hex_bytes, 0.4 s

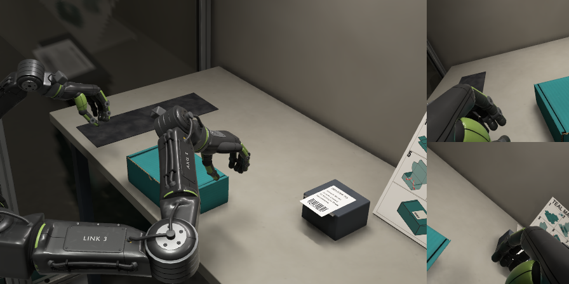R 31 787 1219, 17 98 12, 78 -21 59, 35, tips 15 23 124, 21 71 125, 4 73 125, -13 72 121, -27 74 109. L -297 808 1495, 41 90 -12, -64 19 -75, 14, tips 15 -33 123, 21 -61 125, 4 -63 125, -12 -62 122, -28 -63 110. Base. Camera 960, 0 50 86, 100 -1 0

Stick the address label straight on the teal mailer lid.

42CA748A45F57F7848BB180083B7F58007DB7FA8007E47FB8008008008008008007809417885BB593C7DFFF8117317B97FA8747DA8008407E180080C800800800800800800800
